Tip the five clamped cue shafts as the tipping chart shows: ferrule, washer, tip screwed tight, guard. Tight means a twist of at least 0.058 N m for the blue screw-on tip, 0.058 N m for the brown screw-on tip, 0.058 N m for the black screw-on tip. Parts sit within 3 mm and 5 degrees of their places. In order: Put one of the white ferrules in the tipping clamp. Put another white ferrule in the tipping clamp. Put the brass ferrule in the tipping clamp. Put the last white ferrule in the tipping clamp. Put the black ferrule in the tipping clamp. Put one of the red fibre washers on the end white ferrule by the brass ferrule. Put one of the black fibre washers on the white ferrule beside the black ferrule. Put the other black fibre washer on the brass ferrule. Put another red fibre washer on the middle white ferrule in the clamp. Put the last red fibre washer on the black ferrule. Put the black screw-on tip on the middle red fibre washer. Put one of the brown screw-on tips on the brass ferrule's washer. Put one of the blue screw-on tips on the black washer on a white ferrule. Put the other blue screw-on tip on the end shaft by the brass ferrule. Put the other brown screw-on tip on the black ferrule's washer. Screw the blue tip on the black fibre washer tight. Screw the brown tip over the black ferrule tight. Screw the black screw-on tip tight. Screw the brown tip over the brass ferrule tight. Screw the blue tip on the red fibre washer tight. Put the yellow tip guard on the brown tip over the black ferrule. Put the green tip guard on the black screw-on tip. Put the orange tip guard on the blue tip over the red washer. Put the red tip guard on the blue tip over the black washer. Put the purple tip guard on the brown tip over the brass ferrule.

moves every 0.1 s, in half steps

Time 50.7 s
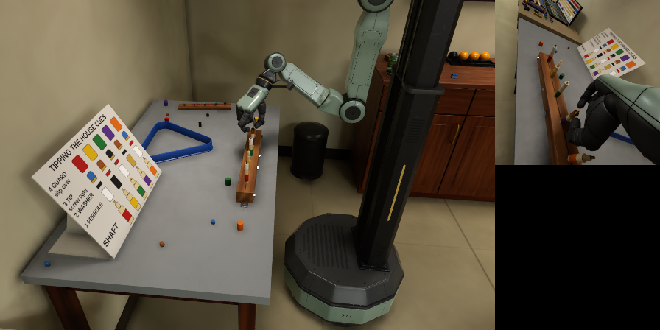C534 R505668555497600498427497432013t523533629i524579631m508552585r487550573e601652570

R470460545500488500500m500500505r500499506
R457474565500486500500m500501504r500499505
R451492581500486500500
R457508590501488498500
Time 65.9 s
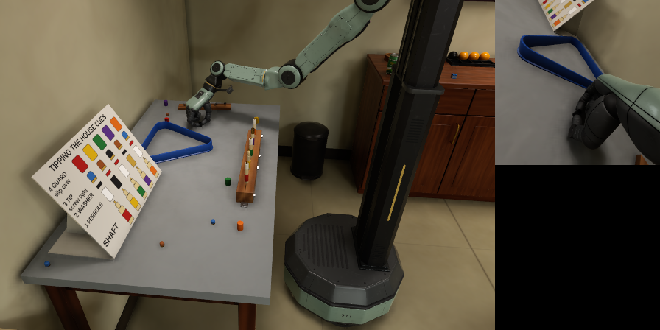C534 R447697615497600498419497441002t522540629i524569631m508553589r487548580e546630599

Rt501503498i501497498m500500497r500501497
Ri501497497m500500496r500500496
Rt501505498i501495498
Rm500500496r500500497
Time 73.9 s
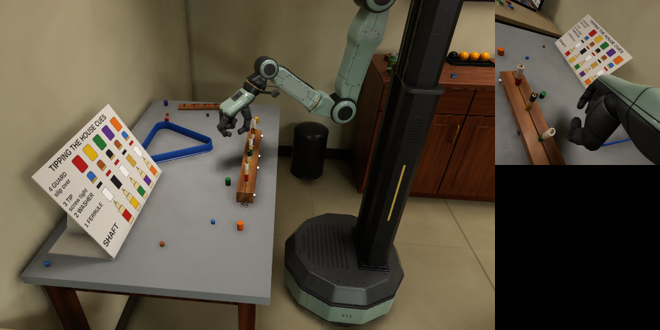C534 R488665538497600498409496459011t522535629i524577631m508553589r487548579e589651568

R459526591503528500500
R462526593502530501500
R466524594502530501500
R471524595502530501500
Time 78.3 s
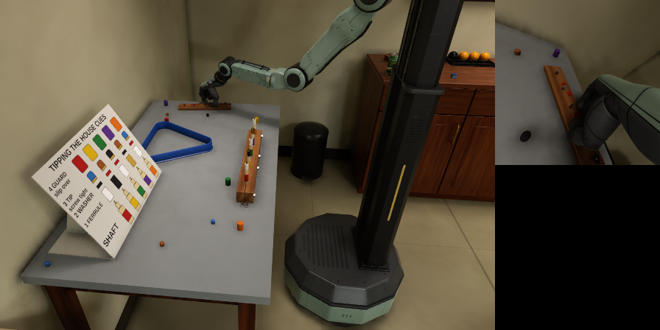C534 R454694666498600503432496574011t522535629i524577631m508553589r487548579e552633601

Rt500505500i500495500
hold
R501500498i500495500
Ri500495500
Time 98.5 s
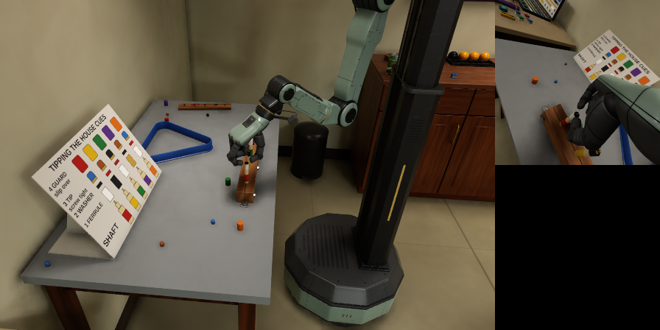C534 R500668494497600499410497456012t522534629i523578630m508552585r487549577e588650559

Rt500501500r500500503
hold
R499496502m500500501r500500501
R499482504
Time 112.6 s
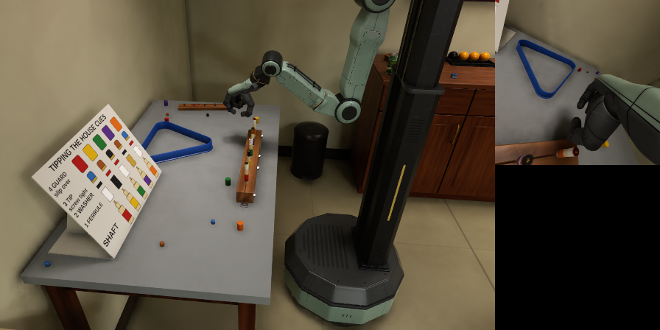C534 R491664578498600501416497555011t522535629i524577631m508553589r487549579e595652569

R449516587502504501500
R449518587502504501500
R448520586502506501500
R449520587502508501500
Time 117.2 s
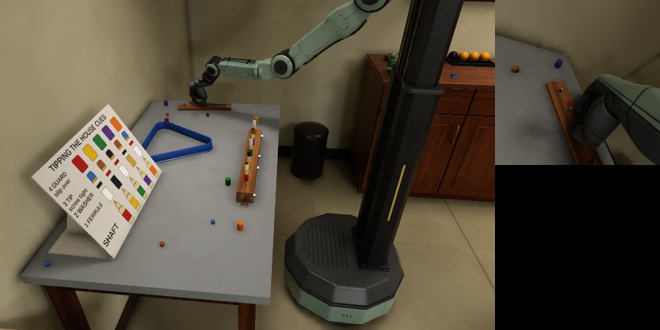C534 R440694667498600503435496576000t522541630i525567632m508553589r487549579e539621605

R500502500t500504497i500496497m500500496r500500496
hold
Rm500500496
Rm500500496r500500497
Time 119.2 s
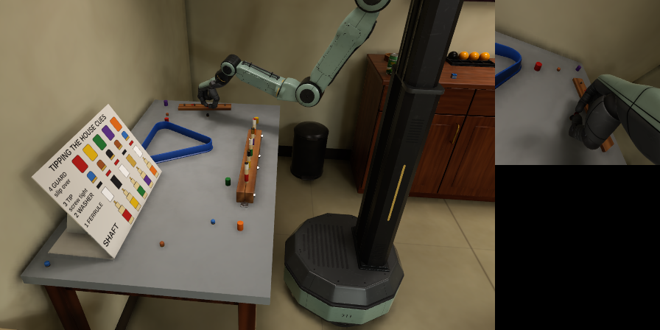C534 R457682633496600503426495567000t522541629i525567631m508554578r487551569e564643585

R541482409500492497500
R541480409497492498500
R541478409497492498500
R540476411498494499500
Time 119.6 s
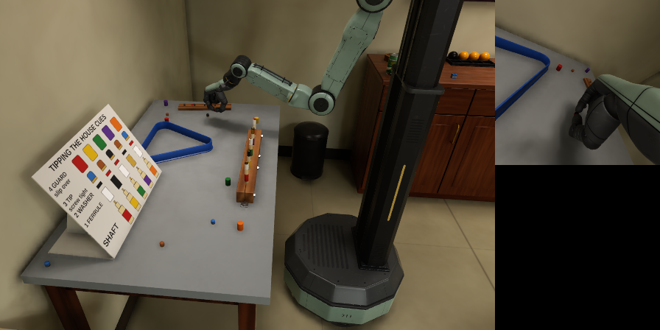C534 R465678615496600503422495563000t522541629i525567631m508554578r487551569e575648577

R540476411498494499500
R540476408498494499500
R540474408498494499500
R540474411500492497500
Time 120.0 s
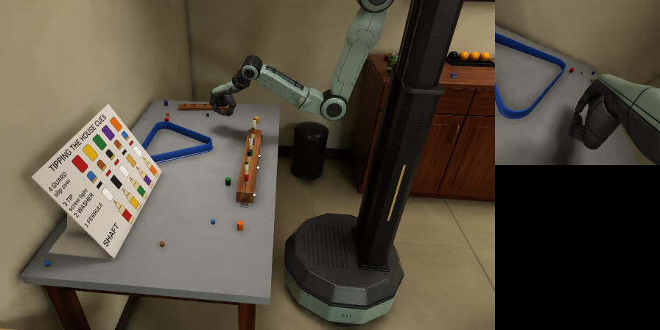C534 R476672593496600503419495559000t522541629i525567631m508554578r487551569e584650571

R540476411500492497500
R541478409498494499500
R544480409497494498500
R544480409497492498500
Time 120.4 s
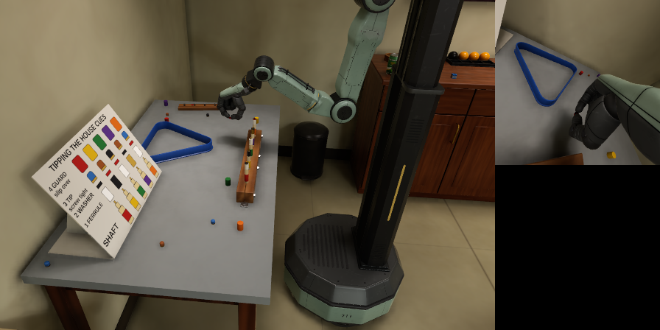C534 R484667575496600503417495555000t522541629i525567631m508554578r487551569e591651568

R543484410498492499500
R543486410498492499500
R544488409500490497500
R545490407500490497500
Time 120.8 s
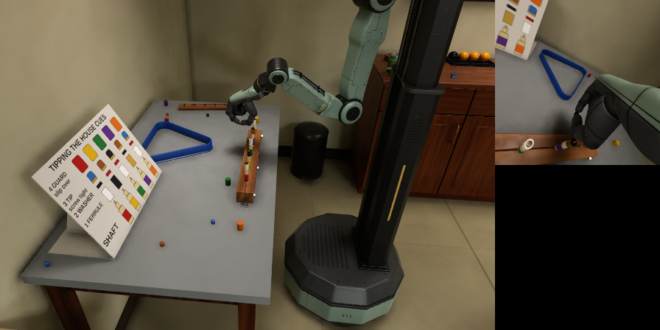C534 R496663553496600503413495549000t522541629i525567631m508554578r487551569e595652567

R542494415498490499500
R536500430498490499500
R526504447
R516510465
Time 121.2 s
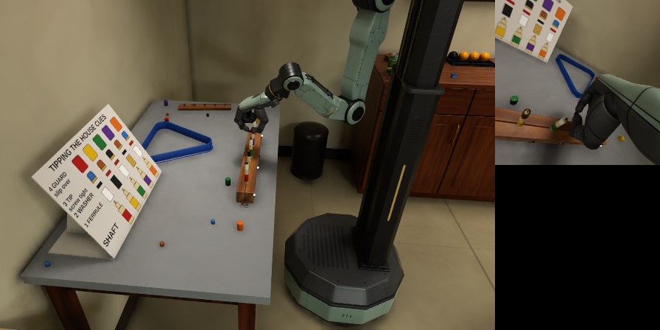C534 R504662538495600503410495544000t522541629i525567631m508554578r487551569e597652566

R507512480
R503510492
R501506498498498499500
hold
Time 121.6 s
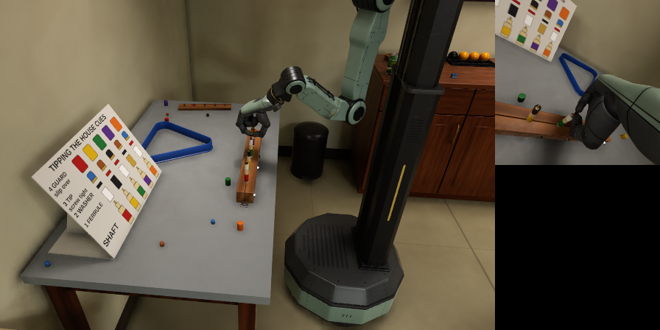C534 R505664535496600502410495544000t522541629i525567631m508554578r487551569e598652567

hold
hold
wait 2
R497500498
R494502498
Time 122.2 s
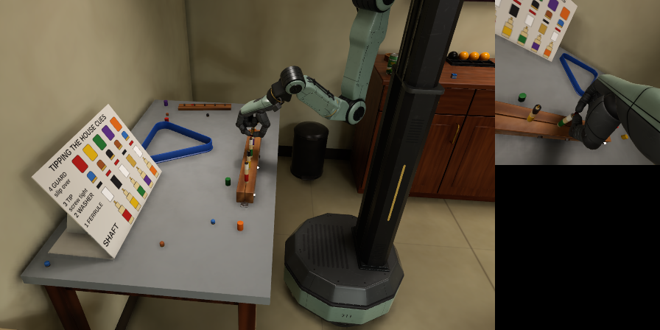C534 R505665535496600502410496543000t522541629i525567631m508554578r487551569e598652566

hold
R498504499
R500504500
R500506500
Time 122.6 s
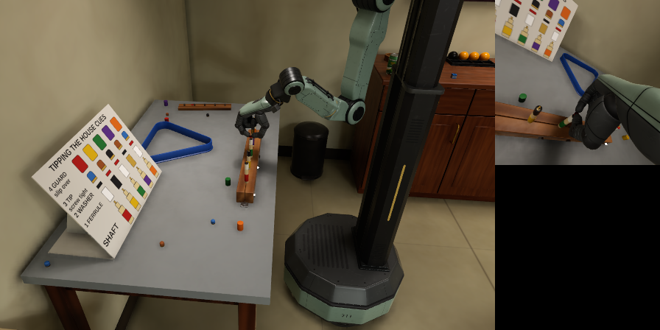C534 R504665535496600502410496543000t522541629i525567631m508554578r487551569e598652566

R500506500
R500508500
R500508500
R500506500t501505498
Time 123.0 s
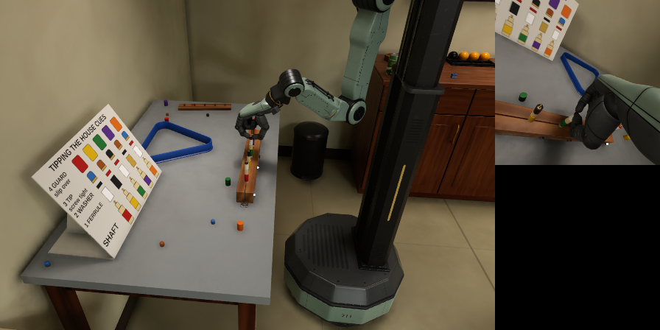C534 R504667535496600502410496543000t522541629i525567631m508554578r487551569e598652567

R500504500
hold
hold
hold
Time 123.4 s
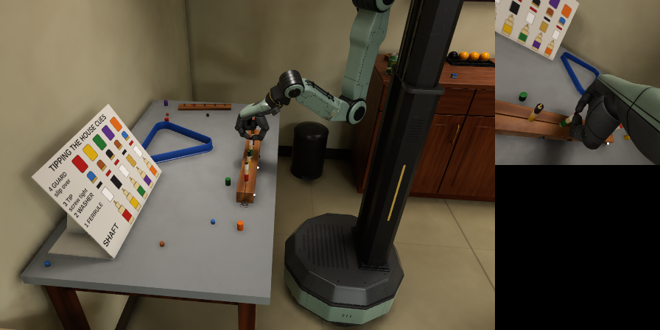C534 R504668535496600502410496543000t522541629i525567631m508554578r487551569e599652567

R500502500t500502499i500498499
Rt500500499i500499500
Rt500499500i500501500
Rt500499500
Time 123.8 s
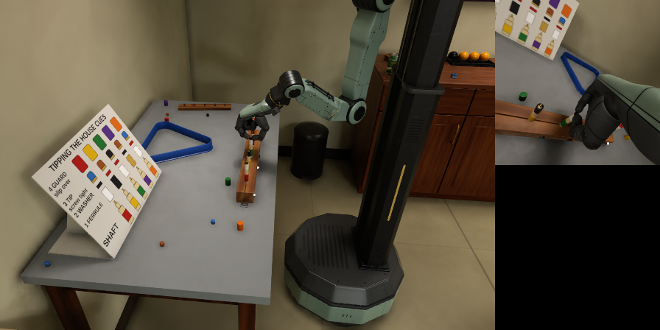C534 R504668535496600502410496543000t522541628i525567631m508554578r487551569e599652567

Rt500498500i500502500
Ri500502500
Rt500494501i499505500m500500501r500500501
R500498500t500493501i498509500m500499505r500499505
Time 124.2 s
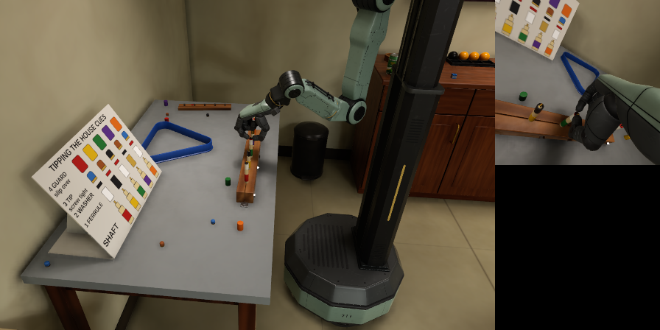C534 R504668535496600502410496543004t522538629i524570631m508554578r487551569e599652567

R500484500t500496500i499508500m500500507r500499506
R500468500m500500507r500499507
R500460500t500501500m500500506r500499505
R500460500m500499504r500499504
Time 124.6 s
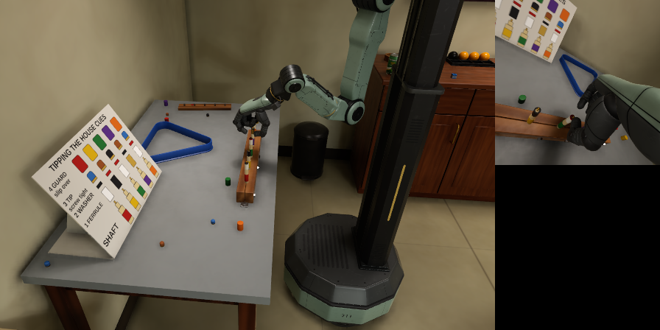C534 R504662535496600502410496543012t522534629i523578631m508553587r487549577e596652565

R500474500m500500502
Rm500500501
Rm500500501
hold
B501500500
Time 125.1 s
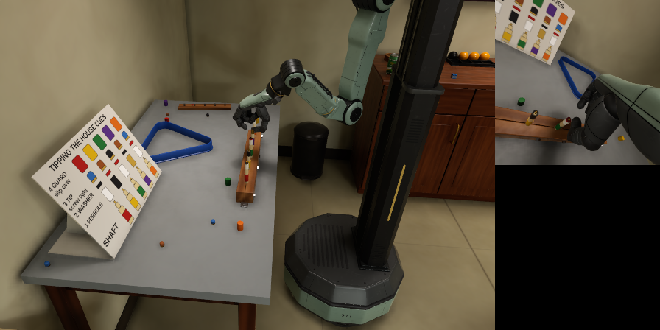C534 R504659535496600502410496543011t522535629i523578631m508552589r487548579e594652564

B508500500
B522500500
B535500500
R489504502500500497500 B542500500
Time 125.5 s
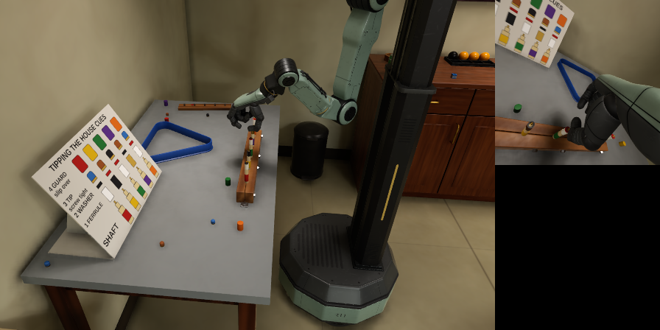C534 R496658536496600502410495543011t522535629i523578631m508552589r487548579e586652565

B542500500
B535500500
B523500501
R508496499
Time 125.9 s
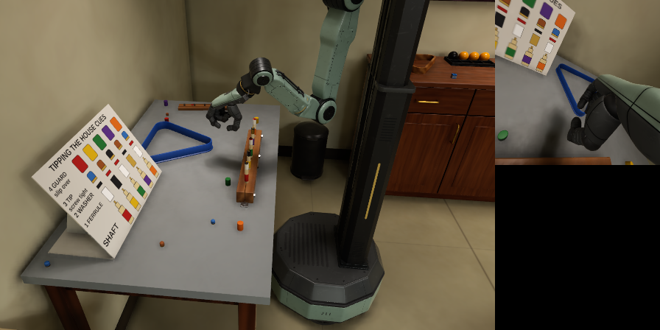C534 R480659537497600502410497543011t522535629i523578631m508552589r487548579e570652567

hold
hold
hold
hold
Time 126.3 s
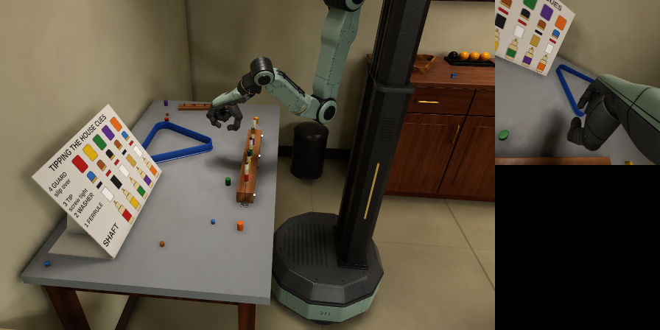C534 R481659537497600502410496543011t522535629i523578631m508552589r487548579e570652567

hold
hold
hold
hold
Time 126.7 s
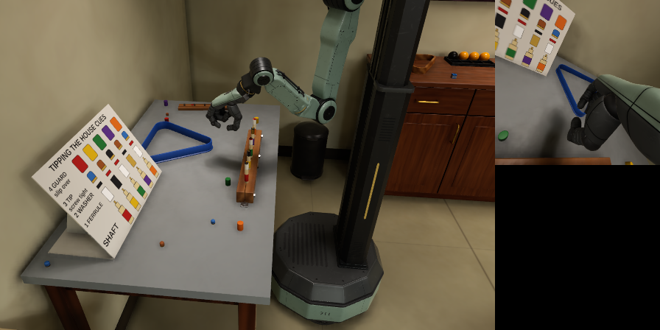C534 R481659537497600502410496543011t522535629i523578631m508552589r487548579e570652567

hold
R493504517500506500500
R489508536500512500500
R483510554500516500500
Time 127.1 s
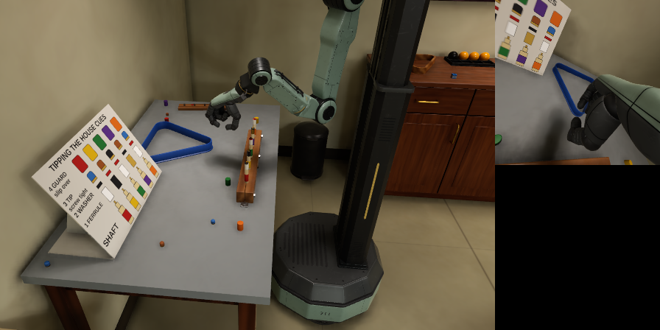C534 R479660541497600502412497547011t522535629i523578631m508552589r487548579e570652567

R477512570500520500500
R470516582500526500500
R467518592502530501500
R467520597502530501500
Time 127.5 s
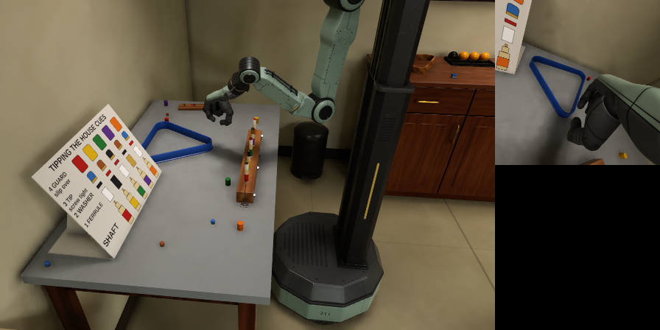C534 R474663556498600501420497560011t522535629i523578631m508552589r487548579e569652569

R467520597502530501500
R465520596502530501500
R465520596502530501500
R465520596504532501500
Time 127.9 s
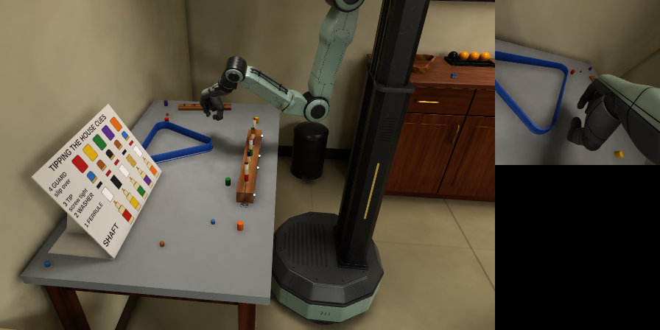C534 R465668580498600501438498578011t522535629i523578631m508552589r487548579e564651570

R465520596504532501500
R465522596502530501500
R465522596502530501500
R465522596503530502500
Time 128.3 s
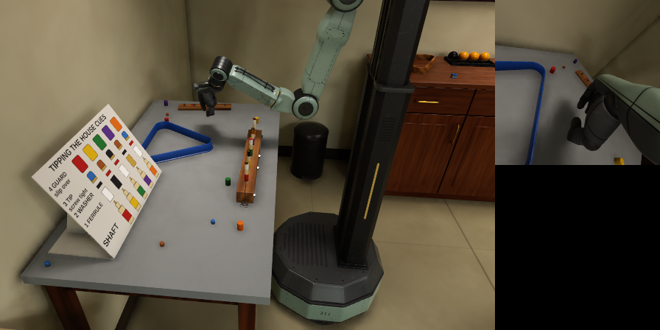C534 R458673601499600502458498591011t522535629i523578631m508552589r487548579e554649573

R465522596503530502500
R465520596502530501500
R465518596503532500500
R465518596503532500500
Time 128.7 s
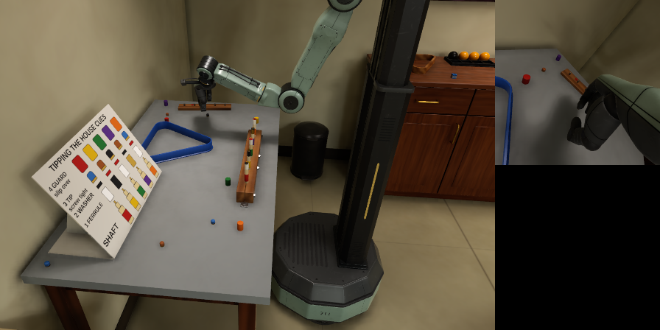C534 R450678622500600502480498598011t522535629i523578631m508552589r487548579e542645579

R465516596502530501500
R464514597503530502500
R465514596503530502500
R465514589502528501500
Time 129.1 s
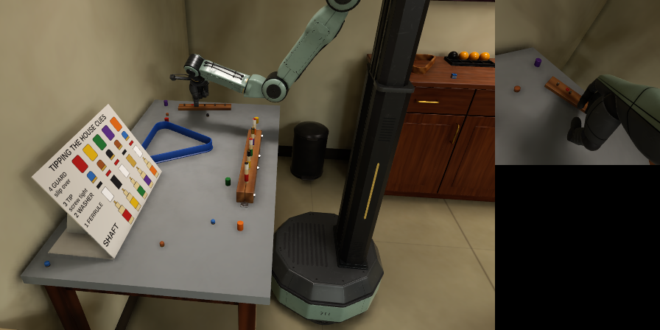C534 R442682643500600503503497600011t522535629i523578631m508552589r487548579e527637587

R467512582502526501500
R471512573502522501500
R476514564502520501500
R480514547502514501500
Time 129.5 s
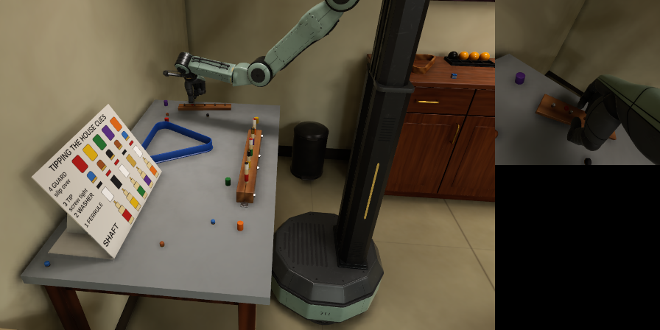C534 R436685660501600502521497598011t522535629i523578631m508552589r487548579e514625597

R486514532
R493512517
R496508505
R499504502
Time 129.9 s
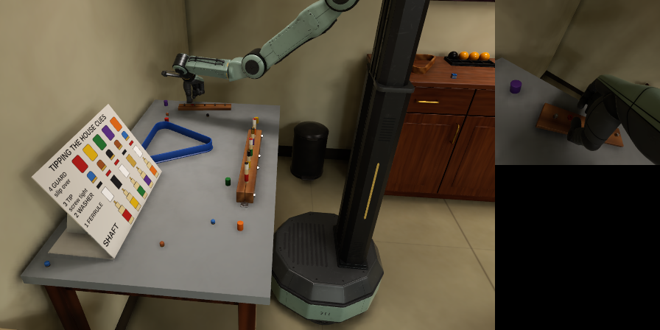C534 R434688665501600503524497597011t522535629i523578631m508552589r487548579e510620600

hold
R500500500
hold
hold
R500502500
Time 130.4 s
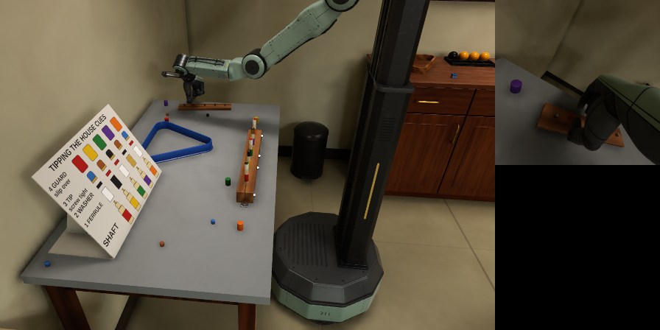C534 R434688665501600503524497597011t522535629i523578631m508552589r487548579e510620600

R498518499
R496532499
R497528500
R497514500
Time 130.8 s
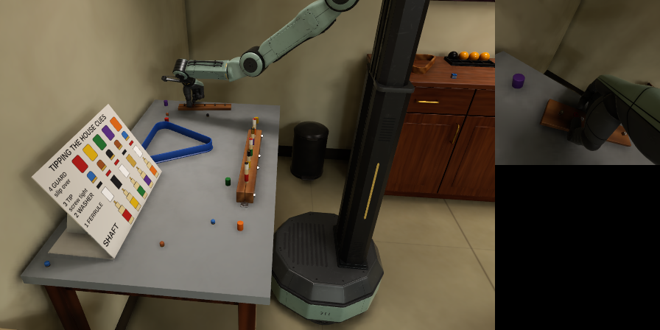C534 R434693665501600503524497597011t522535629i523578631m508552589r487548579e508618601

R500508500
R500504500
hold
R500504500
hold
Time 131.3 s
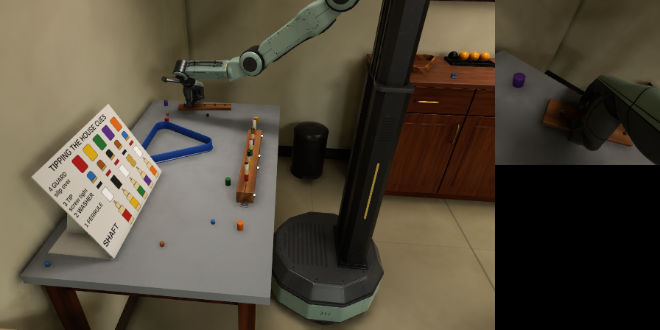C534 R434694665501600503524497597011t522535629i523578631m508552589r487548579e508617601

Rt501500500
Rt501501500i500498500
Rt500505500i500495500
hold
R501502498i501495500
Ri501494500
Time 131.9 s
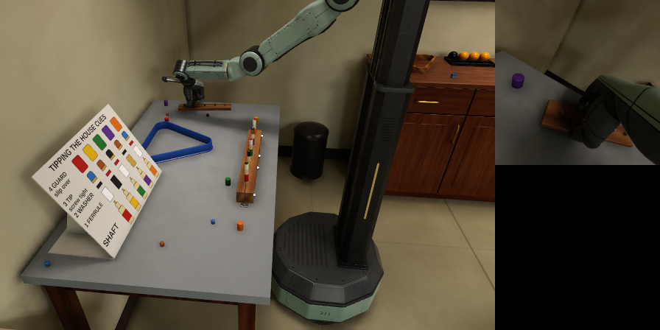C534 R434694665501600503524497597005t522539629i524575631m508552589r487548579e508617601

Ri501494500
R500504497t500501500i500494500
Rt500503500i500494499
Ri501494499
